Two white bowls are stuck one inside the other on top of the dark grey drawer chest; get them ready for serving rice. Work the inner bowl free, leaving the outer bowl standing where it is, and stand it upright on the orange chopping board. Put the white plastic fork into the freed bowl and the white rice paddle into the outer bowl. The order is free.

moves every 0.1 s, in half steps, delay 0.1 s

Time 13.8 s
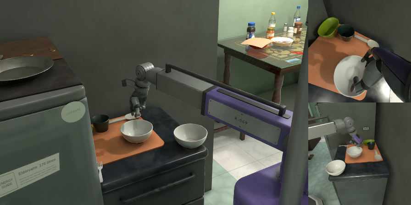C527 R468672561494591459466537587027t516515608i516578607m506536587r492532578l482532571e503619543

R472502438516466503500t501510496i501491499
R472504438517464505500t501511498
R472506440515464505500t501504499i501495500
R472506438515466507500t500502500
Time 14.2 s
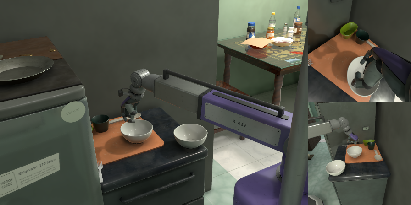C527 R461674548502596471442525577009t518528604i518568605m506536587r492532578l482532571e499621527

R472508438515466507500
R472508440513466508500t500502500i500499500
R472510440514464510500t500500499i500497499
R473510442512466510500t501506497i501491496m500499497r500499497l501499497
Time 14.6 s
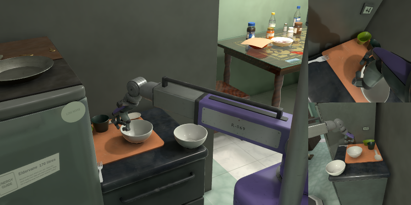C527 R455676536503598482423514563007t517529604i518566605m506536587r492532578l482532571e498624516

R474510439513466512500t500501500i499500500m501500500r500499500l501500500
R475512441513466512500i499503501m500500501
R474514439511464513500
R475514441511464513500
